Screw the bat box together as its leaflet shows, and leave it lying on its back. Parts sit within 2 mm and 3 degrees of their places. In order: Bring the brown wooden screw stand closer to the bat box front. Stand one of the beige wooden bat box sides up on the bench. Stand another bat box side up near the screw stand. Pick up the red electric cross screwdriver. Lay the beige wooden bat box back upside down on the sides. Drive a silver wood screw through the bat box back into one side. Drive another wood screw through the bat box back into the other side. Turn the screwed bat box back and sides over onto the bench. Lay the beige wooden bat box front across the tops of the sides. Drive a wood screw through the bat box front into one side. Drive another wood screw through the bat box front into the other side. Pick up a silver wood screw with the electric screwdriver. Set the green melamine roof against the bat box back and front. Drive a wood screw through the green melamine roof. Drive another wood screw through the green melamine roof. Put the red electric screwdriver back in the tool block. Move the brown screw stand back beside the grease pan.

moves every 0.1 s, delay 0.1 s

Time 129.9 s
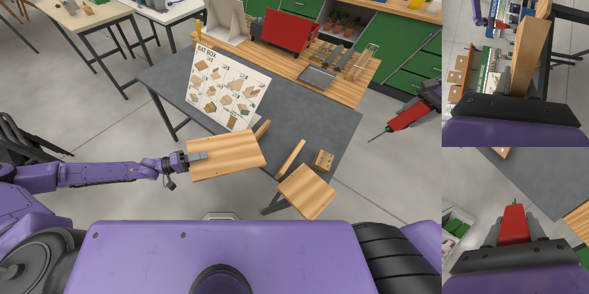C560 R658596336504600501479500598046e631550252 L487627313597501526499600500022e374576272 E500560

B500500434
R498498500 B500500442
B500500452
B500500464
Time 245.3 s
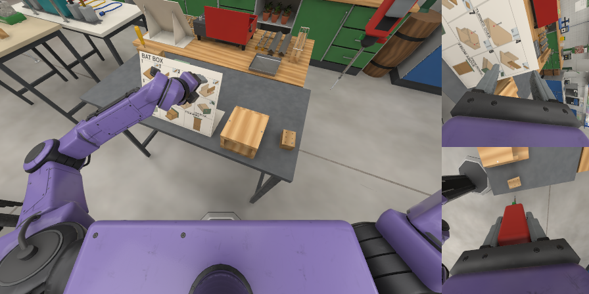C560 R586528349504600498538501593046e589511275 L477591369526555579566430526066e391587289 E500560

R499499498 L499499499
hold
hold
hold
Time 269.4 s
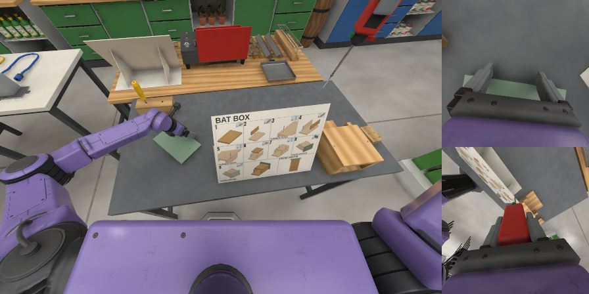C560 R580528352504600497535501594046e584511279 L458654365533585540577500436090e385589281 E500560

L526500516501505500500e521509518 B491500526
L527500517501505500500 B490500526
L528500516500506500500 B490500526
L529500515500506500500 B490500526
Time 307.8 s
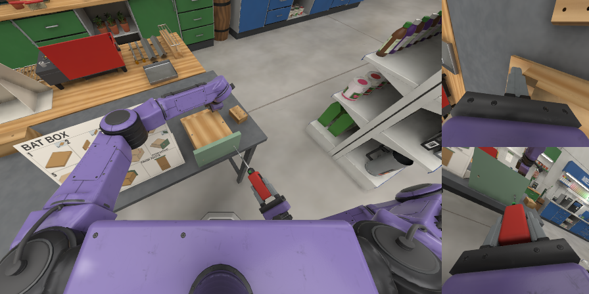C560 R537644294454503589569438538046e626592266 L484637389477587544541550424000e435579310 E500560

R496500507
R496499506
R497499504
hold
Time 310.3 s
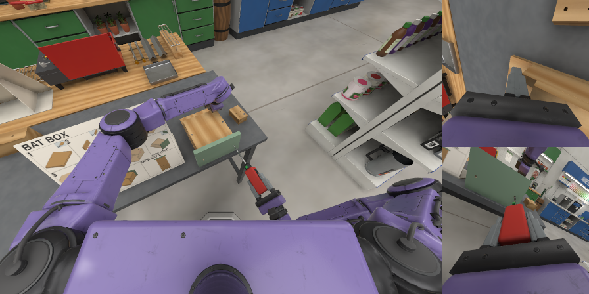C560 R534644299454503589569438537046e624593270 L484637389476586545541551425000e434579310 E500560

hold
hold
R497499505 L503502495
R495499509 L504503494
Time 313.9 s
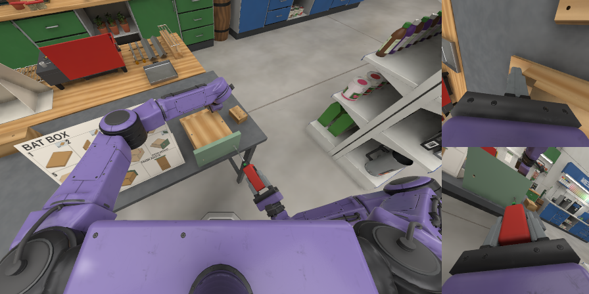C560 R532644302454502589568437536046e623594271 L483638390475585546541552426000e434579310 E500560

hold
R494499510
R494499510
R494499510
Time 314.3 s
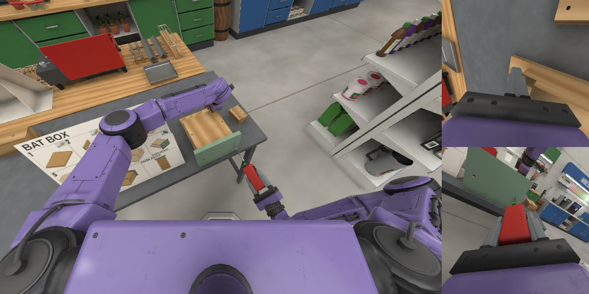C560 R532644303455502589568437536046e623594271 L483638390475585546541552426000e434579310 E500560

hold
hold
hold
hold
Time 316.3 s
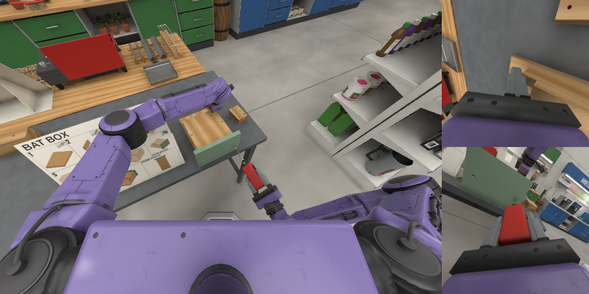C560 R532644304455502589568437536046e622594272 L483638390475585546541553426000e434579310 E500560

hold
hold
hold
hold
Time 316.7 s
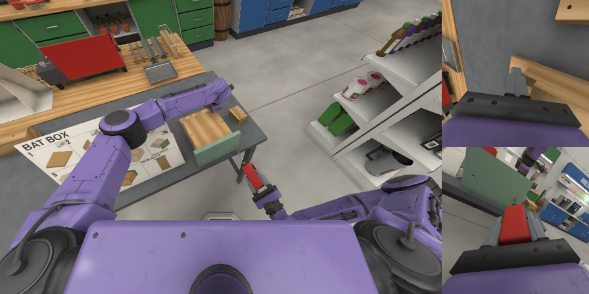C560 R532644304455502589568437536046e622594272 L483638390475585546541553426000e434579310 E500560

hold
R494499511
hold
R494499511
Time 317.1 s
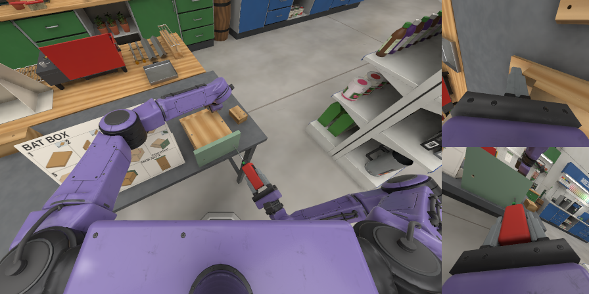C560 R532644304455502589568437536046e622594272 L483638390475585546541553426000e434579310 E500560

hold
R494499511
hold
R494499511
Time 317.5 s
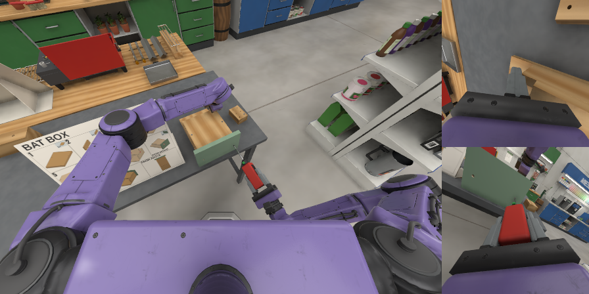C560 R531644304455502589568436536046e622594273 L483638390475585546541553426000e434579310 E500560

hold
hold
hold
R493499512
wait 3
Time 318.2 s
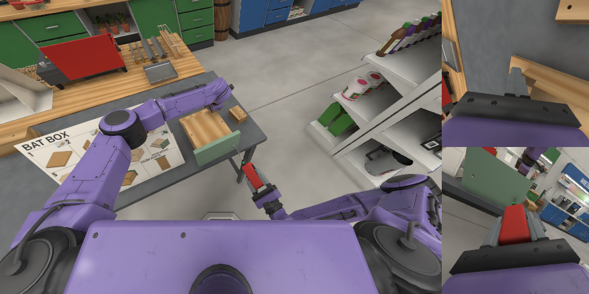C560 R531644304455502589568436536046e622594273 L483638390475585546541553426000e434579310 E500560

R493498513 L509504490
R493498514 L509504489
hold
R492499514
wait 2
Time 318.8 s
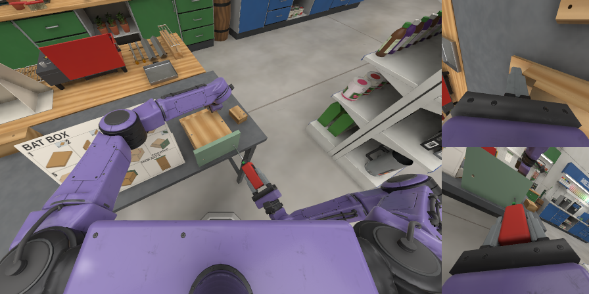C560 R531644304455502589568436536046e622594273 L483638390475585547541553426000e434579310 E500560

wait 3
R494499511 L508504492
R496498508 L507503495
R498499504 L505501498
R500499500 L502498500
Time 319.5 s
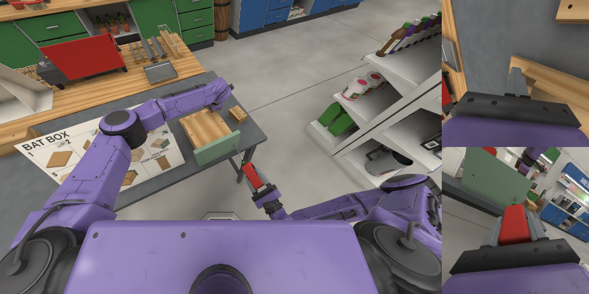C560 R532644305455502589568436536046e622594273 L483638390475585546541552425000e434579310 E500560

R507499492 L493485497
R516500486499499500500 L481470493
R530501493498500497500 L463464485500499500500
R540502510497502495500 L450469477499498500500e443484489
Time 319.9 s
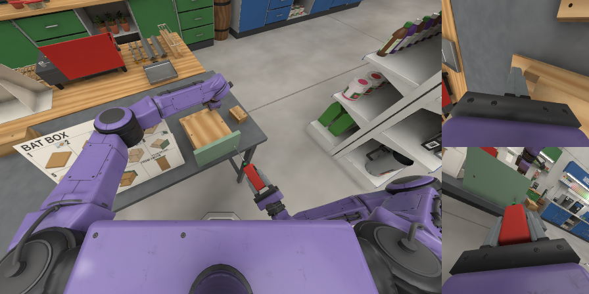C560 R535644301454503589568438538046e625590267 L479632388476586544541550424000e426574308 E500560

R548501529497502493500e524460456 L441476474499498500500
R551501539496502492500e522463443 L440478475499498500500
R550498544495502491500 L444481477499498500500
R548494545494502490500 L451481478
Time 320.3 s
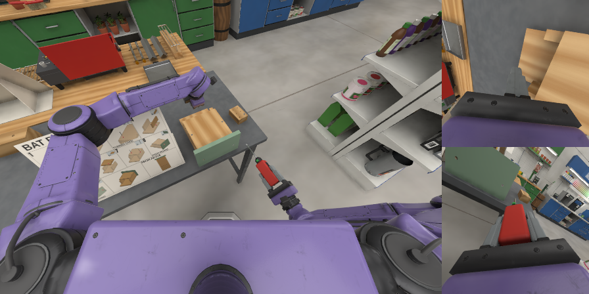C560 R552645311456512589563434540046e634577250 L460622379476586544543550425000e405570302 E500560

R543489547493502489500 L464486483499498500500
R539486548492502488500 L477491490
R529482547491501488500 L489497496
R521480545491500488500
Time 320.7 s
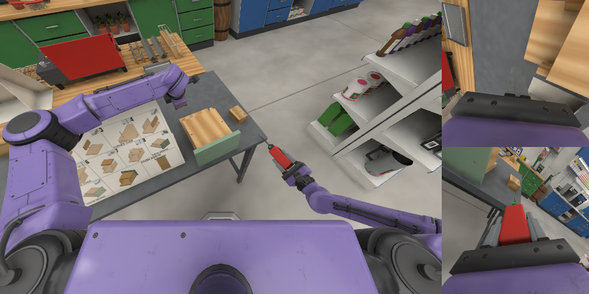C560 R566642329460526588554430546046e635574235 L448618374475587543544550426000e397568297 E500560

R511478540492499489500 L498500500
R503477534493499490500
R497477530493499491500 L499499499
R495477528492499491500
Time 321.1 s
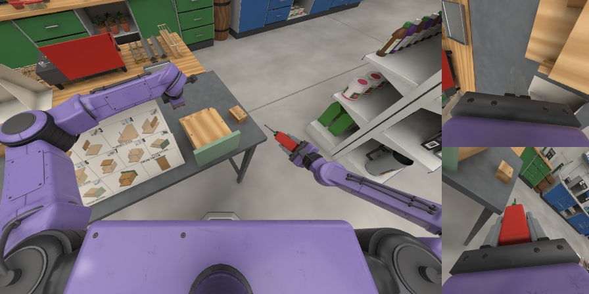C560 R570635343464540584544428553046e635572239 L447618374475587543544550425000e396568296 E500560

R491476529492499491500
R487474530491498490500
R481471531489497490500
R475467532487496489500
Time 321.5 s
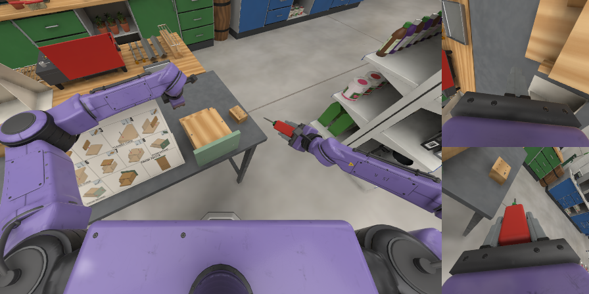C560 R567626354468553579535429562046e634571250 L447617374475587543544550425000e396568297 E500560

R468464532486495488500
R463463531485495487500e480489566
R460464529484494487500e471484568
R459466527484494487500e464481567
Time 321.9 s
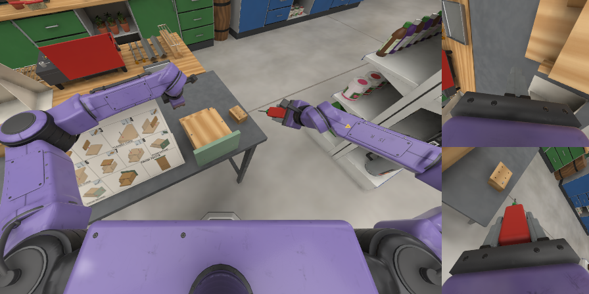C560 R555614365474571565521438576046e627568272 L447617373475587543544550425000e396568296 E500560

R460468526483493487500e457474563
R462471524483493488500
R465475522483493488500
R468479520483493489500
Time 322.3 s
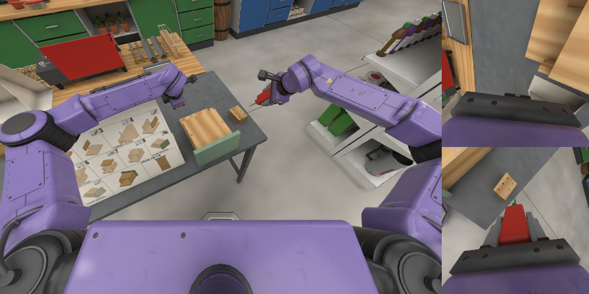C560 R541604374482587546505454589046e610558294 L447618373475587543544550425000e396568296 E500560

R472483519483493489500
R477489518483493489500
R483493517483493489500
R489498516482493490500
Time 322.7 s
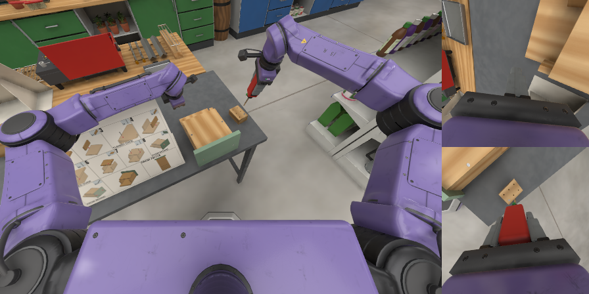C560 R531599381492597524491475597046e588550305 L447618373475587543544550425000e396568296 E500560

R495504514483494491500
R500512512486495492500
R503517509491496494500
R504513505
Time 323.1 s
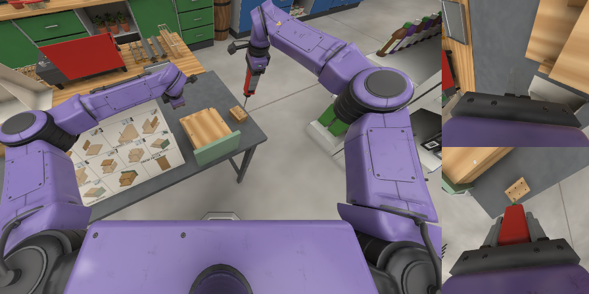C560 R529601385502600503482497598046e567552310 L447618373475587543544550425000e397568296 E500560

R503505502499499499500
hold
hold
hold
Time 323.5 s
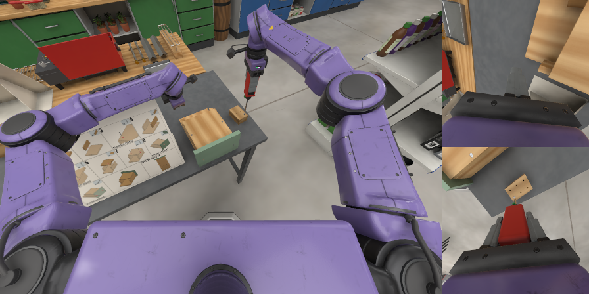C560 R530604386503600501480500598046e565553311 L447618374475587543544550425000e396568296 E500560

hold
R500503499 L500499502502493497500
R501506498499500500500 L500497504504486493500
R501509498 L501495506506480490500
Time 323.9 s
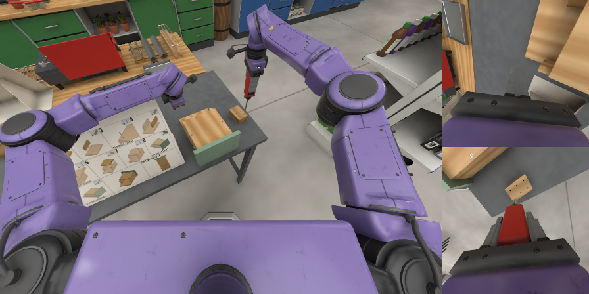C560 R530605386503600501481500598046e566553311 L447617374475587543548550428000e397568297 E500560

R500508499 L501495507506479490500
R499508500 L501495506506480490500
R499507500 L500495506506480490500
R500508500 L500495506506480490500
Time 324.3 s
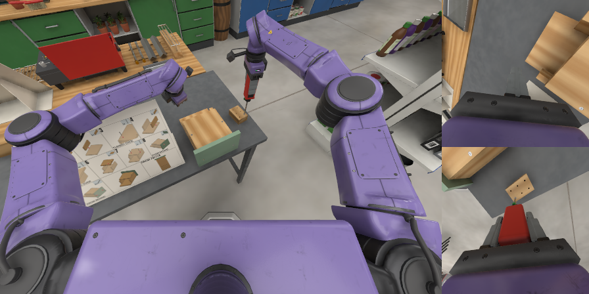C560 R530607386503600500481501598046e565554311 L447616376475587543570547447000e398570298 E500560

L500497508506480490500
L501497509506480490500
R501504501 L501497509506480490500e504508502
R500500500 L501496508506480489500
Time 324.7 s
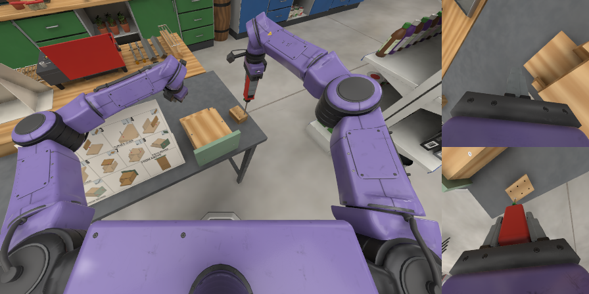C560 R530608387503600500480500598046e566555312 L447614379475587543587540470000e400571299 E500560

R500494500 L501496507505480490500
R500484500 L500496507505480490500
R500474500 L501495506506480490500
R500464499 L500495506506480490500
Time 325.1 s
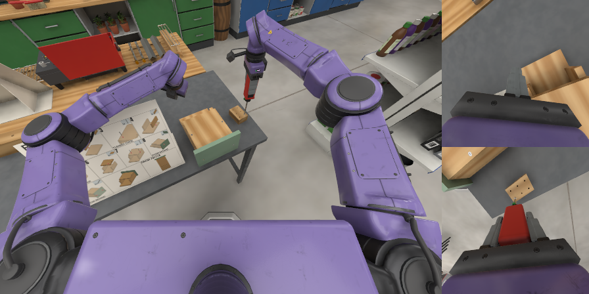C560 R530605386503600500480501598046e565552310 L447613381475587542595530496000e401573299 E500560

R499462499 L501494505506480490500
R500471499 L500495506506479490500
L500496506506479490500
L501496507506480490500
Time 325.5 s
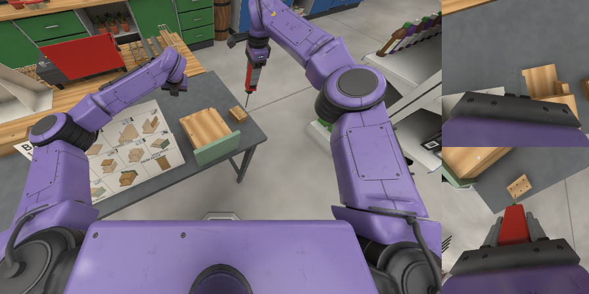C560 R530594386503600500480501598046e562549310 L448611384475587543596517522000e403574301 E500560

L501496507506480490500
L501495506506480490500
L500495506506480490500
R499498499 L500495506506480490500e508508503
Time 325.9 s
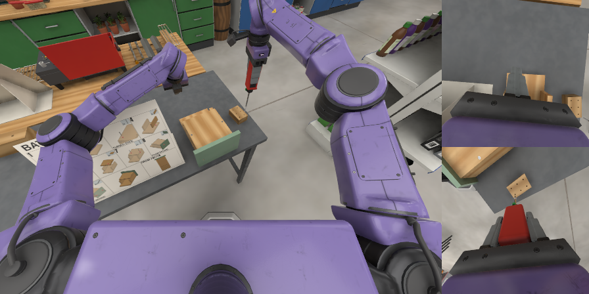C560 R530594386503600500480501598046e561549310 L448610386475587543588503547000e405575302 E500560

L500495506506480490500e508508503
L500496506506480490500e506506502
L501495506506480490500e507503503
L501496506506480490500
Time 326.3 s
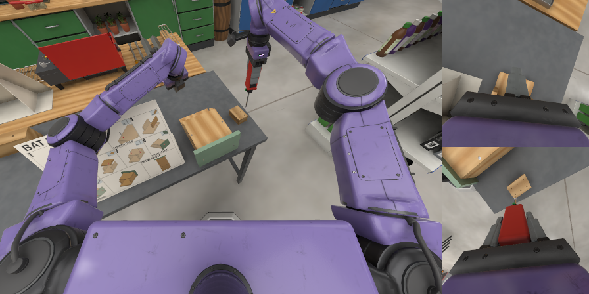C560 R530594386503600500480501598046e561549310 L448608388475587543574488567000e408578303 E500560

L501495506506480489500
L500496506506480490500
L500495507506480490500
L500495507506480490500
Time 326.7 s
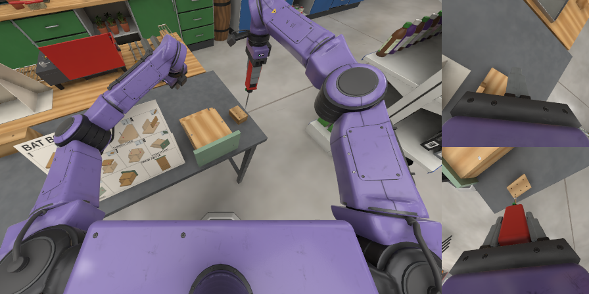C560 R530594386503600500480501598046e561549310 L448607391475587543552474581000e411579304 E500560

L501495506505481490500
L501497503504487493500
hold
hold
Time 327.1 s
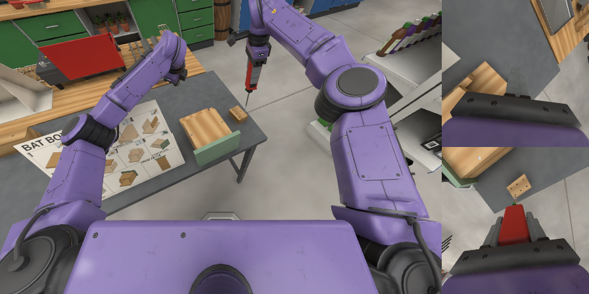C560 R530594386503600500480501598046e561549310 L448606393476587543531465588000e412580304 E500560

hold
hold
hold
B496500500
B484500499
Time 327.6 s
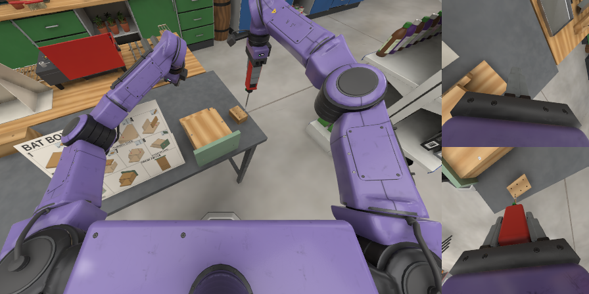C560 R530594386503600500480501598046e561549309 L448606393476587544531464588000e412580304 E500560

B467500498
L500496495 B453500497
B446500496
B447500495
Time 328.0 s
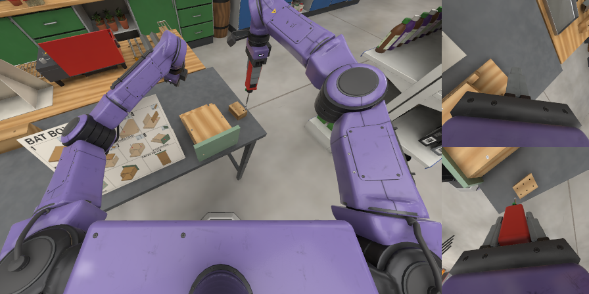C561 R530595385503600499480502598046e563548303 L448607391476587543531465588000e412579297 E500560

B455500496
B470500497
hold
hold
